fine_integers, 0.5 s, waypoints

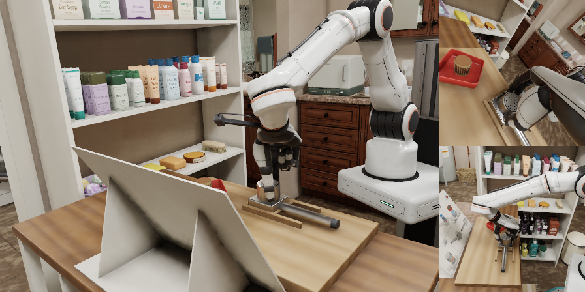R 546 50 83, 1 0 -100, -60 -80 0, 53, tips 14 28 176, 35 102 178, 9 102 178, -14 61 80, -31 59 72. Base. Camera 982 779 446, -37 -88 -28, -91 40 -6
54565,4950,8303,29811,-9872,132,5320,1446,2759,17617,3466,10209,17813,882,10211,17784,-1424,6087,7957,-3111,5910,7245,0,0,0

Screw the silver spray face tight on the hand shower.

54610,4911,8219,29771,-10033,141,7724,2046,1448,17615,3418,11613,17807,886,11618,17779,-1423,5875,8526,-3017,5601,7860,9,6,-1
